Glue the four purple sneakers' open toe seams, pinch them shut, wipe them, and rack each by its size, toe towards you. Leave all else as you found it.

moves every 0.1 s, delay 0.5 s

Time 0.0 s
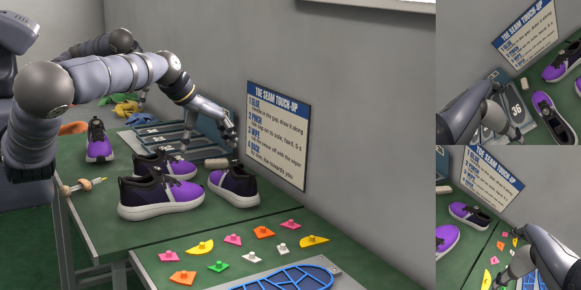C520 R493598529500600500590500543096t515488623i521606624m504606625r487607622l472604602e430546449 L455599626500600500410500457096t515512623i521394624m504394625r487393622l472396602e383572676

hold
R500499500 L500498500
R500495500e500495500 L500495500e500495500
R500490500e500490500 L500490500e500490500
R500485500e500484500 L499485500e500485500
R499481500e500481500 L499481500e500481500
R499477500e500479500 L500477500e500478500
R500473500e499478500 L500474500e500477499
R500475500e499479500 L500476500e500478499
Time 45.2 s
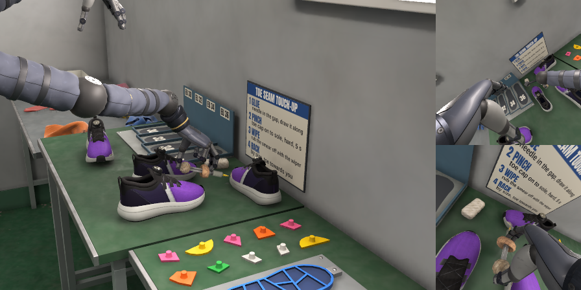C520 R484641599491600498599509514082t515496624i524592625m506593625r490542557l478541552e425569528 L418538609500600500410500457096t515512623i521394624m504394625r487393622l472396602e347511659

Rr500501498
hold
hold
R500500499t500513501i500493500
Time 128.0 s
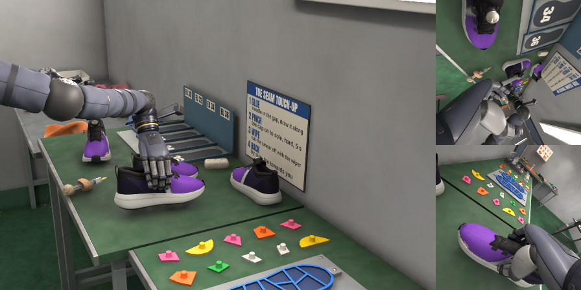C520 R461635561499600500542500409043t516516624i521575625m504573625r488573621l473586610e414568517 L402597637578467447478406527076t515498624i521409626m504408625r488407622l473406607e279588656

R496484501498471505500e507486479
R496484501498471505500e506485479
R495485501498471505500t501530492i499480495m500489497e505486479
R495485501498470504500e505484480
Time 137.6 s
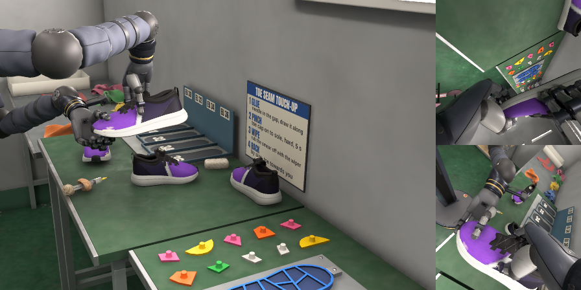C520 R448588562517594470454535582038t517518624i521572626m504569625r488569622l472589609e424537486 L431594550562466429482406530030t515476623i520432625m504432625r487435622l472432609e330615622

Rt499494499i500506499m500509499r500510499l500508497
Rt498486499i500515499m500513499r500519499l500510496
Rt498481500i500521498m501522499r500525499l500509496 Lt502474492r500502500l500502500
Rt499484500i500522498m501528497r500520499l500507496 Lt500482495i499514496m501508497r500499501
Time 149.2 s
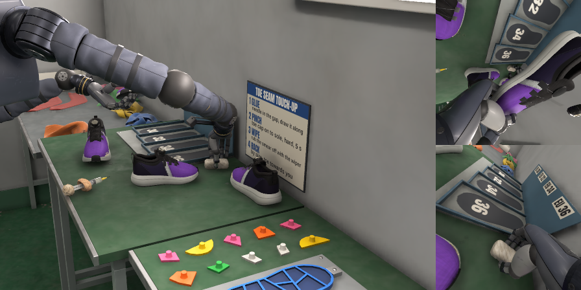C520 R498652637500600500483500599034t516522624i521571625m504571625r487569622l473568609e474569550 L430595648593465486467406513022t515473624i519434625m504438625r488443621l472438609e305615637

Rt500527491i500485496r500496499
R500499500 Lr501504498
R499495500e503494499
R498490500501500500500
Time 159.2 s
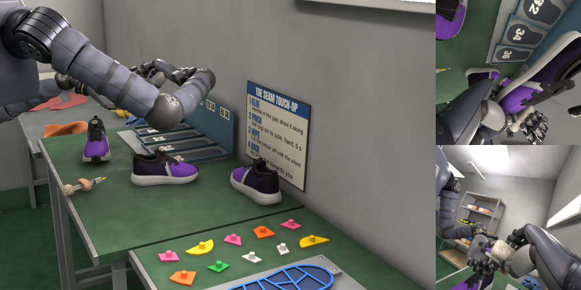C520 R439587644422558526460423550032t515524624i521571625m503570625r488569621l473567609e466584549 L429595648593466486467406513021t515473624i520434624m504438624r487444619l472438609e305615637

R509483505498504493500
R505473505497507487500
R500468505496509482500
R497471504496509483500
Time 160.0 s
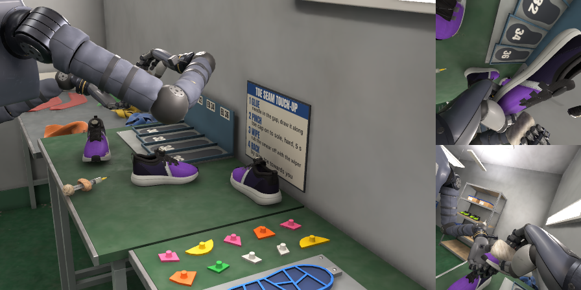C520 R441578641433569527453432555032t515523624i521571625m503570625r488569622l473567609e470577542 L430595648593465486467406513022t515473624i520434624m504438625r487444620l472438609e305615637

hold
R503504499499501499500
R507510499498502498500e501496496
R513519498497504496500
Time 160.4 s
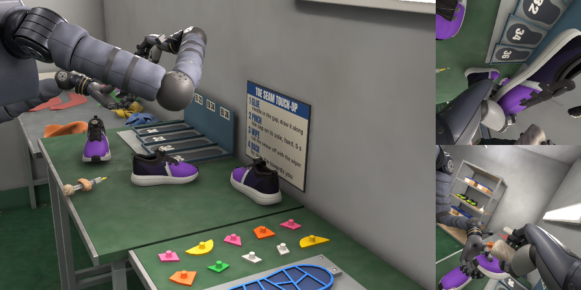C520 R441571643446579529448441562032t515523624i521571625m503570625r488569622l473567609e475569540 L430595648593465486467406513022t515473624i520434624m504438625r487444620l472438609e305615637

R519526498496506495500
R525533497494507493500
R528537497493508492500
R529539498492509492500
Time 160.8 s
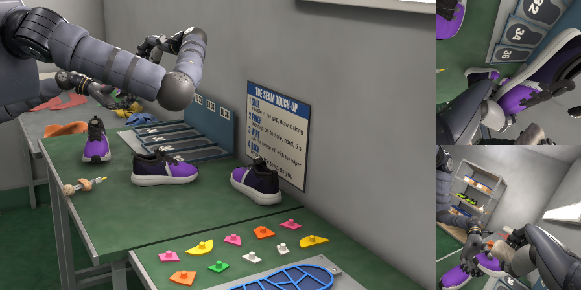C520 R442572643447580529448442563032t515523624i521571625m503570625r488569622l473567609e475569540 L430595648593465486467406513022t515473624i520434624m504438625r487444620l472438609e305615637

R529540498492509492500
R530540497493509492500e500499496
R530540497493509492500
R530540497493509491500
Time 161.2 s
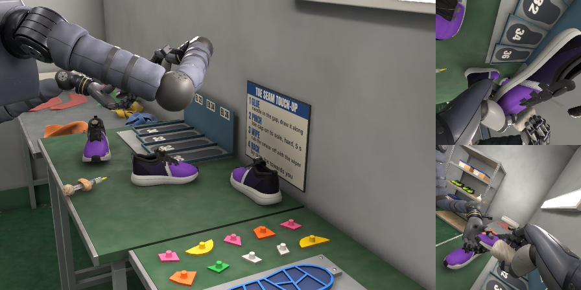C520 R451585642457586528449452571032t515523624i521571625m503570625r488569622l473567609e475568537 L430595648593465486467406513022t515473624i520434624m504438625r487444620l472438609e305615637

R529540497493509491500
R529540498493509492500
R529540498492509492500
R529540498492509492500
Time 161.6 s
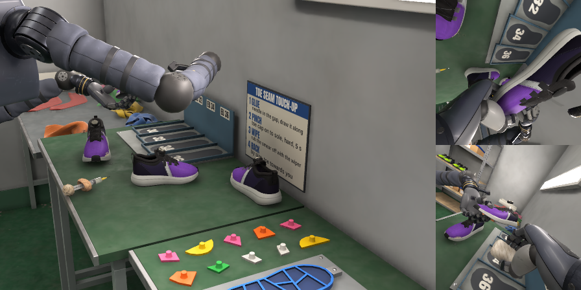C520 R465603640470593522455466582032t515523624i521571625m503570625r488569622l473567609e474568535 L430595648593466486467406513022t515473624i520434624m504438625r487444620l472438609e305615637

R529539498493509491500
R528539499493509492500e498505512
R526538498494508492500
R522534499495507493500
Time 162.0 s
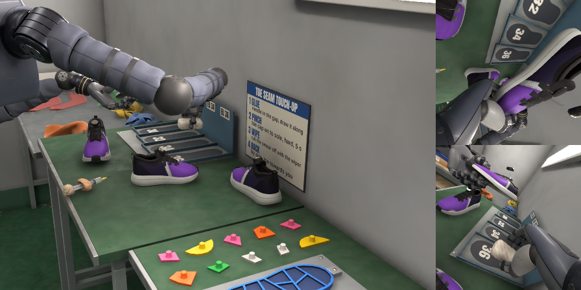C520 R478620639484598515463480591032t515523624i521571625m503570625r488569622l473567609e474570536 L430595648593465486467406513022t515473624i520434624m504438625r487444620l472438609e305615637

R516530499496505495500
R510522499497503497500
R504516499
R502510499500501499500
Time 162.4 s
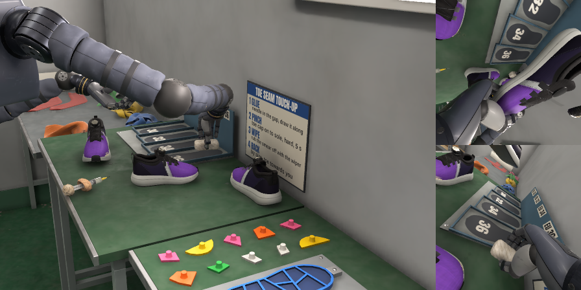C520 R491638638497600505474494596032t515523624i521571625m503570625r488569622l473567609e473573541 L430595648593465486467406513022t515473624i520434624m504438625r487444620l472438609e305615637

R500506500
R500502500
hold
hold
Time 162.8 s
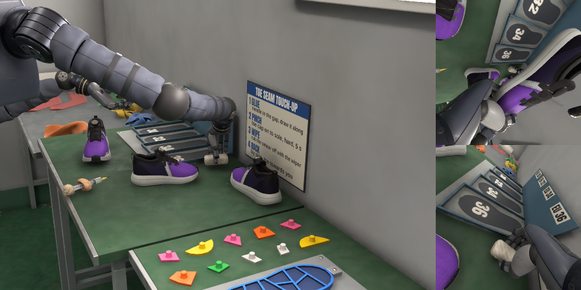C520 R498650637503600500480501598032t515523624i521571625m503570625r488569622l473567609e471577547 L430595648593465486467406513022t515473624i520434624m504438625r487444620l472438609e305615637

Rt501521494i500488497m501492497r500498500
Rt500507498i500496499m500497499r500499500
Rt500499500i500501500m500501500r500501500l500501500
Rt500498500i500502500m500502500r500502500l500503500
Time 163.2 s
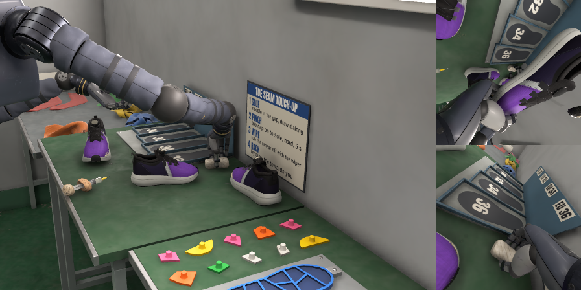C520 R498652637503600500481501598032t515523624i521571625m503570625r488569622l473567609e470578548 L430595648593465486467406513022t515473624i520434624m504438625r487444620l472438609e305615637

Rt500498500i500504500m500504500r500504500l500504500
Rt500497500i500504500m500504500r500505500l500505500
Rt500490500i500509500m500510500r500511500l500514500
Rt500492500i500506500m501507500r500509500
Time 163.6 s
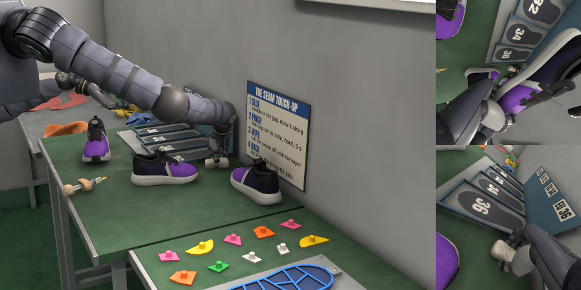C520 R498652637503600500481501598033t516522624i521571625m503570625r488569622l473567609e470578548 L430595648593465486467406513022t515473624i520434624m504438625r487444620l472438609e305615637

Rm501505500
Ri500501500l500503500
hold
hold
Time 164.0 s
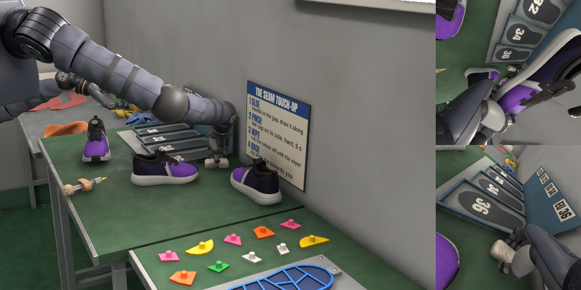C520 R498652637503600500481501598041t515519624i521576625m503575625r487574622l473572609e470578548 L430595648593465486467406513022t515473624i520434624m504438625r487444620l472438609e305615637

hold
R499495500t500497500i500504500m500504500r500504500l500504500
R499489500t500488500i500513500m500513500r500512500l500511498
R499479500t500482500i500515500m500519500r500516499l500515495
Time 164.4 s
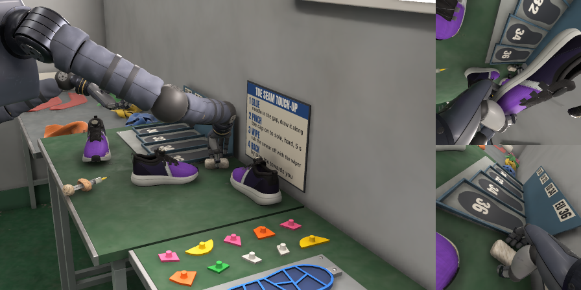C520 R498652637503600500481501598054t515512624i521581625m504581625r487582622l472584609e470578548 L430595648593465486467406513022t515473624i520434624m504438625r487444620l472438609e305615637

R498471500499499500500i500512500r500513499
R496462502499498500500i500508500r500508500
R494455503499497500500m500502500e509479492
R492451504499496500500e509479495
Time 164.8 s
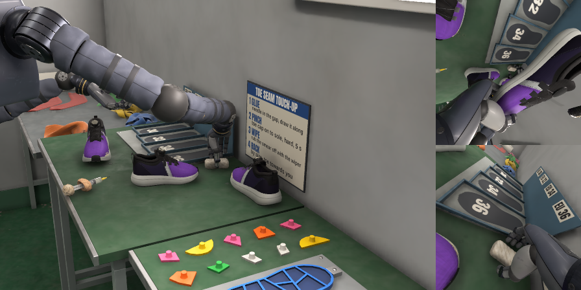C520 R498651637503600500481501598055t515511624i521582625m504582625r487583622l472585609e470578547 L430595648593465486467406513022t515473624i520434624m504438625r487444620l472438609e305615637

R491449504499496500500e508480498
R491449505498496500500e507481501
R491448505498496500500
R490449505498495501500
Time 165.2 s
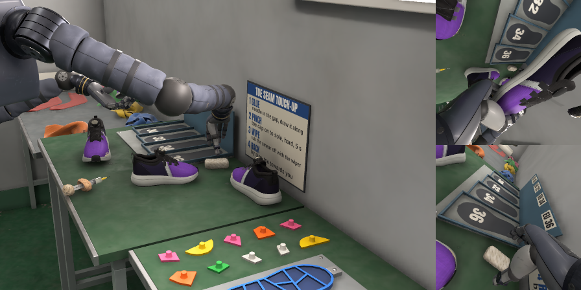C520 R497637638504600499479502598091t515494624i521599626m504600625r487600622l473597606e473573545 L430595648593465486467406513022t515473624i520434624m504438625r487444620l472438609e305615637

R490449505499495501500
R490449505499496500500
R490448505498496500500
R490448505498496500500
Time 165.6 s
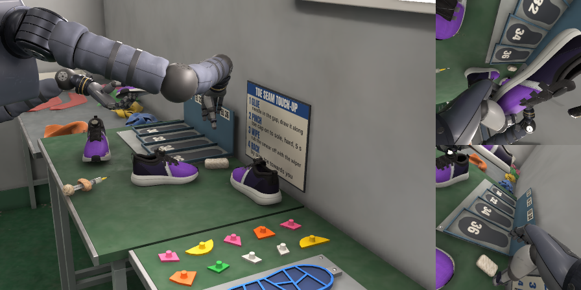C520 R493615640504600497473504596092t515493624i521600626m504600625r487600622l473597606e476564543 L430595648593465486467406513022t515473624i520434624m504438625r487444620l472438609e305615637

R490449505498496500500e503481515
R489451506498495500500e503478518
R487453507498494500500
R482460509497492500500
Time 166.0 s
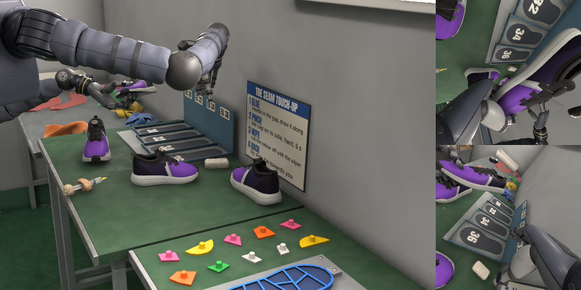C520 R489593642505600496467506594092t515493624i521600626m504600625r487600622l473597606e479557546 L430595648593465486467406513022t515473624i520434624m504438625r487444620l472438609e305615637

R475468513496489500500
R468480517495485500500
R461489521494482500500 Lt496473490i500521492r501501500
R456496524493480500500
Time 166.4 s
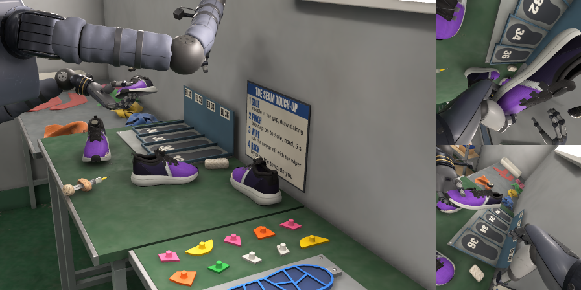C520 R485574644505600493462508592092t515493624i521600626m504600625r487600622l473597606e480549553 L430595648593465486467406513022t515473624i520435624m504438625r487444620l472438609e305615637

R454499525493479500500
R453500525493478500500
R452500524493478500500e477489544
R453503524493479499500
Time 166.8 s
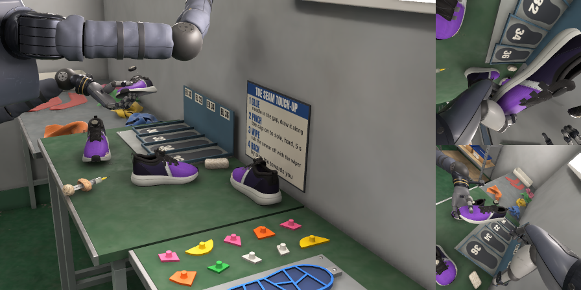C520 R473560650507599488444514582092t515493624i521600626m504600625r487600622l473597606e479543565 L430595648593465486467406513022t515473624i520434624m504438625r487444620l472438609e305615637

R455507523493480499500
R456513522493480500500
R458518521494481500500e468492534 Le500500501
R464521518495484500500e472489526
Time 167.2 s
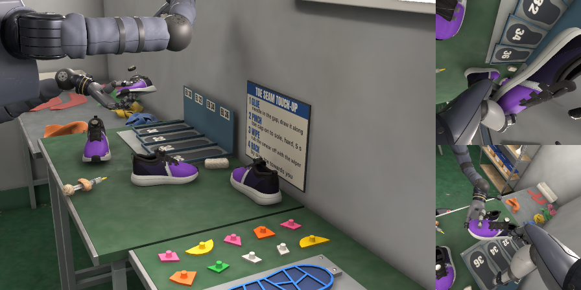C520 R454559660512597480421521558092t515493624i521600626m504600625r487600622l473597606e472540585 L430595648593465486467406513022t515473624i521434624m504438625r488443620l472438609e305615637

R472519515496488500500e474494521
R480516510497491500500e478500518
R487511506498494500500e485503510
R494506503499497500500e492502505
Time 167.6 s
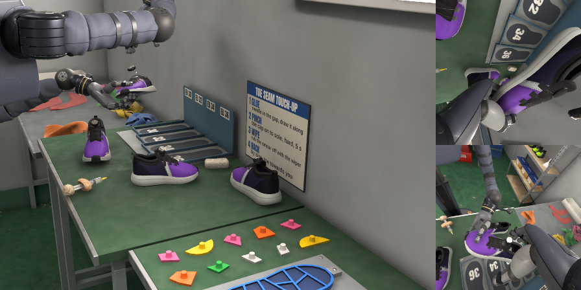C520 R435563670519595475408527529092t515493624i521600626m504600625r487600622l473597606e459537603 L430595648593465486467406513022t515473624i521434624m504438625r488443620l472438609e305615637

R498502500500499500500e498501502
R500499499e501499500
hold
R500500499
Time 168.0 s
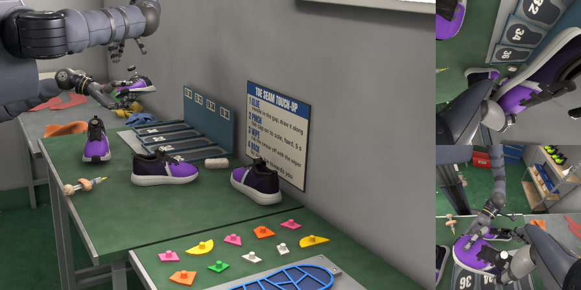C520 R424571676524593473405528511092t515493624i521600626m504600625r487600622l473597606e447534613 L430594648593465486467406513022t515473624i521435624m504438625r488443620l472438609e305615637

R501507497
R503515495501499499500
R506525492
R508531491500499499500
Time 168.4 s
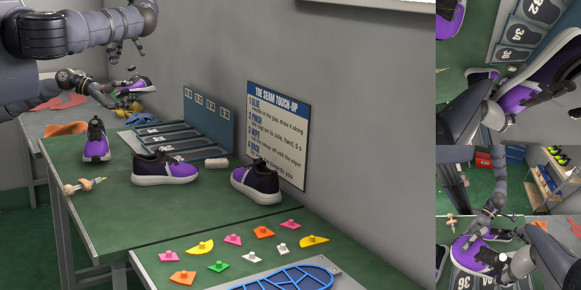C520 R423572676525593473405528510092t515493624i521600626m504600625r487600622l473597606e445535615 L430594648593465486467406513022t515473624i521435624m504438625r488443620l472438609e305615637

R509533490500499499500
R508531491
R507526492
R506521494e507508493
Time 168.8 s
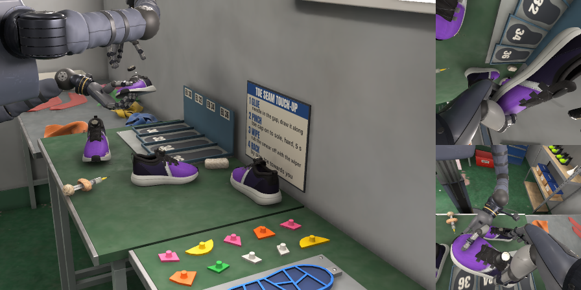C520 R424576675526593474405529509092t515493624i521600626m504600625r487600622l473597606e447537613 L430595648593465486467406513022t515473624i521434624m504438625r488443620l472438609e305615637

R504514495
R502508497
hold
Lt497474490
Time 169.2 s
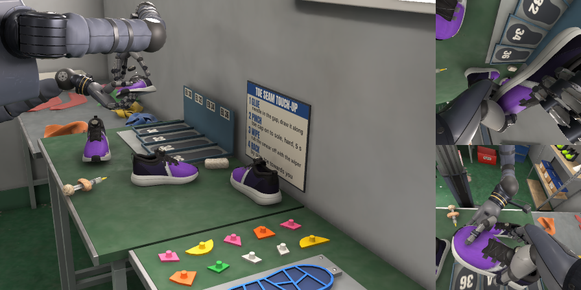C520 R428590671527593474405530508092t515493624i521600626m504600625r487600622l473597606e452545609 L430595648593465486467406513022t515473624i521434624m504438625r488443620l472438609e305615637

hold
hold
Rt500505500i500496500m500495500r500496500l499495502
hold
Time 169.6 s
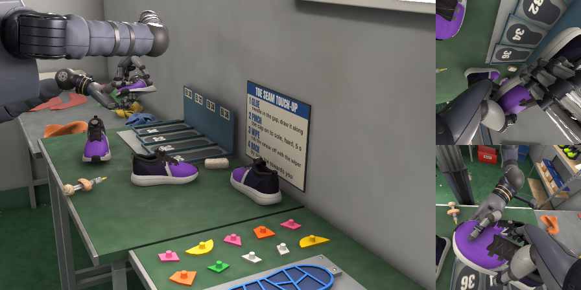C520 R429595669527593474405530508092t515493624i521600626m504600625r487600622l473597606e454548607 L430595648593465486467406513022t515473624i521434624m504438625r488443620l472438609e305615637

Rt500505500i500496500m500495500r500496500l500494502
R499500500499499501500t499505500i500497500m500495500r500496500l500495501
Rt499505500i500496500m500495500r500496500l500497500
R500500500500500500500t500505500m500495500r500496500l499500499
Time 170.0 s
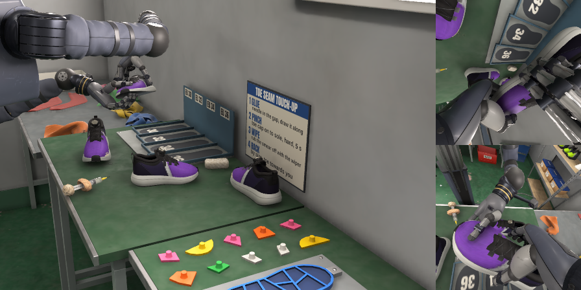C520 R429595669527593474405530508092t515493624i521600626m504600625r487600622l473597606e454548607 L430595648593465486467406513022t515473624i521435624m504438625r488443620l472438609e305615637

Rt500501500i500497500m500495500r500496500l499506498
Rt500499500i500497500m500495500r500496500l499507498
Rt500499500i500497500m500495500r500496500l499507498 Lt498473491m500508496r500502499
Ri500497500m500495500r500496500
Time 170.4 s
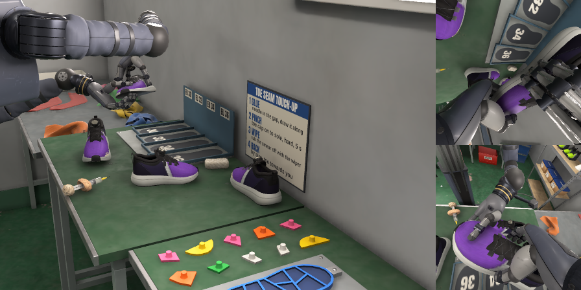C520 R429595669526593474405529507079t515500624i521594626m504593625r487595622l474584610e454548607 L430595648593465486467406513022t515473624i521435624m504438625r488443620l472438609e305615637

Ri500497500m500495500r500495500
Ri500497500m500495500r500495500
Ri500496500m500495500r500495500
Rm500501500r500495500
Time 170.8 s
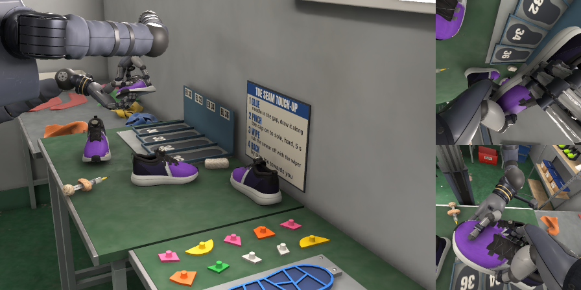C520 R429595669527593474405529508073t515501624i521590626m504587625r487590622l473586610e454548607 L430595648593465486467406513022t515473624i521435624m504438625r488443620l472438609e305615637

Ri500496500m500501500r500495500
Rt500502500i500501500m500499500
Rt500515501i500495500m500495500r500499500
Rt501528499i500489499m500492499r500497499l500501500
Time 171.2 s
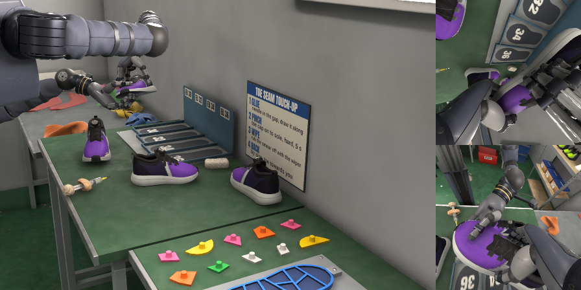C520 R429595670527593474405529508069t515500624i521587626m504582625r488584622l473589609e454548607 L430595648593465486467406513022t515474624i521435624m503438624r488444620l472438609e305615637

Rt501536497i500484498m500491498r500495499
Rt502533497
Rt502534496i500483498m500489498l500499500
Rr500494499
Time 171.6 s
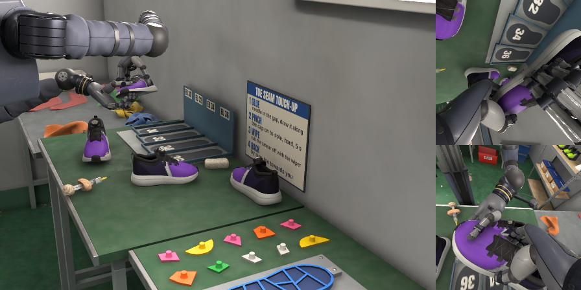C520 R429595670527593474405529508069t515499624i521585626m504582625r487581622l473589609e454548607 L430595648593465486467406513022t515474624i521435624m503438624r488444620l472438609e305615637

Rt503530496r500494499
Rt503531495i499482498m500488498r501494499l500498500
Rt503532494i499482497m500487497r501494500
hold
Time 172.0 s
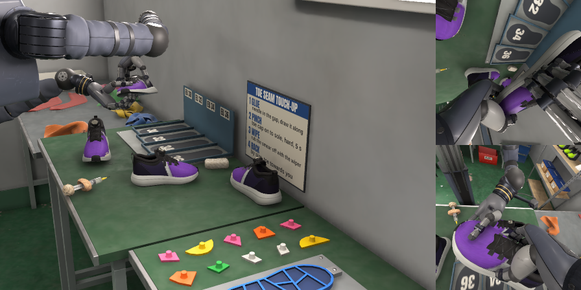C520 R429595669527593474405529507060t515506625i521582625m504579625r487580621l473590609e454548607 L430595648593466486467406513022t515473624i521435624m503438624r488444620l472438609e305615637

Rt504532494m501489498r500494500l500499500
hold
Rr500494499l500499500
hold
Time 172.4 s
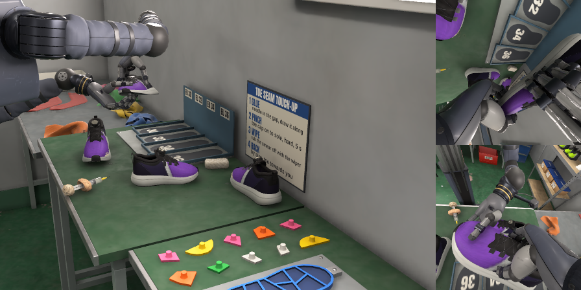C520 R429595669527593474405530507052t515510625i521578625m504575625r488577621l473587609e453548607 L430595648593466486467406513022t515473624i521435624m503438624r488443620l472438609e305615638

Lt497480494i500516495m501507498r500501500
Rr500494499l500499500 Lt499493498i500506498m500503499
Lt500501500i500499500m500499500r500499500l500499500
Lt500502500i500499500m500498500r500498500l500497500
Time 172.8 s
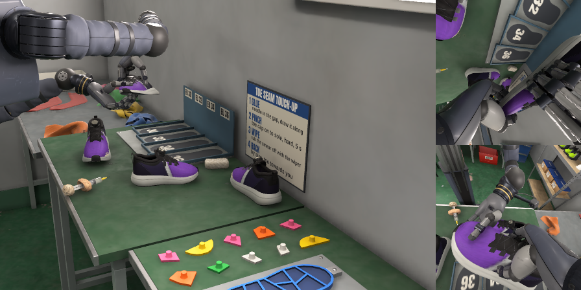C520 R429595669527593474405530507047t515511624i521575625m504572625r487575622l473586609e453548607 L430595648593466486467406513022t515473624i521434624m503438624r488443620l472438609e305615638

Rt505534492i499484497m500488497r501494499l500499500 Lt499502500i500498500m500497500r500496500l500496500
Lt499503500i500498500m500497500r500495500l500495500
Ri499485497l501498500 Lt498510500i500490500m500489500r500484501l499483500
Rt505533492r500495499l501498500 Lt498520499i500479499m501480499r500477502l498476500
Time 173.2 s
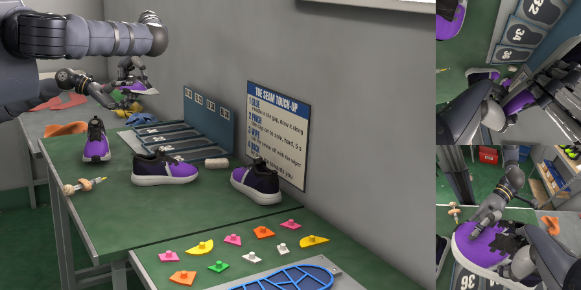C520 R429595669527593474405530507045t515512624i521574625m504571625r487573621l473585609e453548607 L430595648593466486468406513025t516474624i521433625m503436625r488443620l472438609e305615638

Rt506533492l501498500 Lt499520500i501475499m501473499r500479502l500481499
Rm500490497l500499500 Lt500511500i501479498m501484500r500485501l502491499
Li500496500m500495500r500490499l502496498
Rt500529492i500484496r501497500l500499500 Lt500499500i500507501r500494499
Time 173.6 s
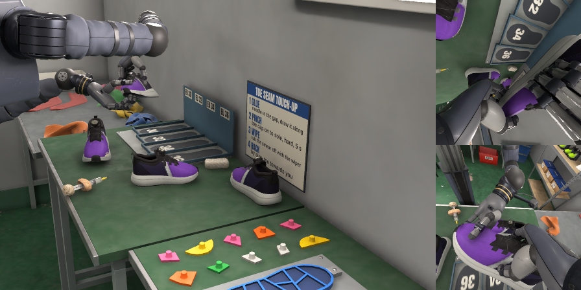C520 R429595670527593474405530507040t514514624i521571625m504568625r487570621l472584609e453548607 L430595648593466486467406513033t516478624i521427625m503433625r488439620l472434609e305615638

Li500510501
hold
hold
hold
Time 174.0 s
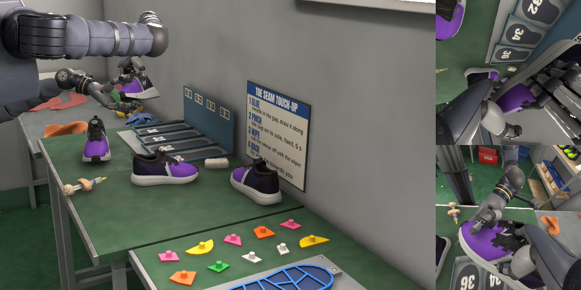C520 R429596669527593474405529507037t518517624i521572625m504568625r487568621l473582609e453548607 L430594648593465486467406512079t515498624i521401624m504407625r488415622l472412610e305615638

Rt499529492r500496499l500499500 L495501500
L489503501
L481507503
L475509504
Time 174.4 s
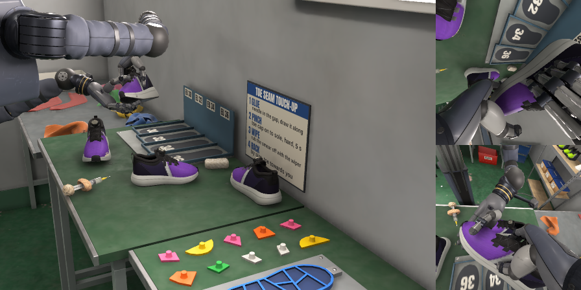C520 R429596670526593474405529508037t518518624i521572625m504568625r488567621l473581609e454548607 L430595648593465486467406512073t515497624i521409625m504409625r488410621l473411609e305615638

Rt498529492l500499500 L468510506
R500499499 L463511508
R505502498502503501500 L460509512500499500500
R512505496504507502500 L460506517500497500500
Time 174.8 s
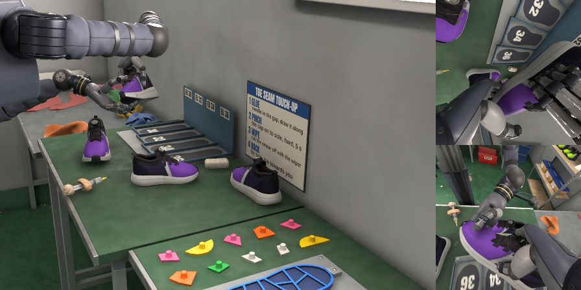C520 R429596669526593474405529508037t518518624i521572625m504568625r488567621l473580609e454548607 L427596648593465486467406512073t515497624i521409625m504409625r488410621l473411609e303615637

R522509492506512503500 L460503522500496500500
R530513489508516504500 L460500526500496500500
R538517487511521506500t498529492l500499500 L460497529500496500500
R543520486513524507500 L460496530500495500500
